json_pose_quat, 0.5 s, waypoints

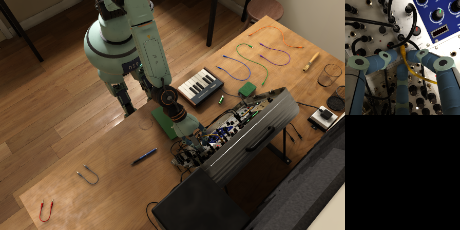R 651 -108 190, 64 12 -76, 60 54 59, 16, tips 0 -17 147, 14 8 147, -13 7 146. Base. Camera 891 -425 1099, -39 31 -87, 66 75 -3
{"arm": {"position": [0.651, -0.108, 0.190], "rotation": [0.274, 0.429, 0.834, 0.212], "gripper": 0.016, "thumb": [0.000, -0.017, 0.147], "index": [0.014, 0.008, 0.147], "middle": [-0.013, 0.007, 0.146]}, "base": [0.000, 0.000, 0.000]}

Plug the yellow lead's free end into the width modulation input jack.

{"arm": {"position": [0.646, -0.102, 0.180], "rotation": [0.267, 0.440, 0.837, 0.187], "gripper": 0.018, "thumb": [0.000, -0.016, 0.147], "index": [0.017, 0.007, 0.147], "middle": [-0.014, 0.007, 0.147]}}
